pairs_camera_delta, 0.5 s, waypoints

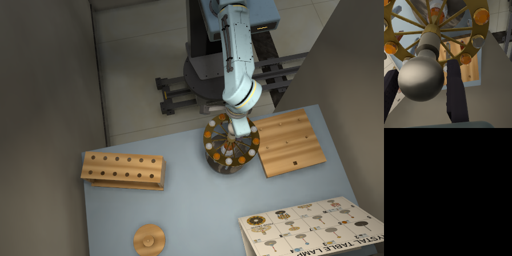R 129 -26 933, 1 34 94, -24 -91 33, 56. Base. Camera 1947, -2 -35 -94

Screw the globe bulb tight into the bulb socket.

position x=-16 y=+11 z=-4 rotation rx=-0.8 ry=-15.0 rz=-41.2 | base forward=+0 left=+0 turn_left=+0.0
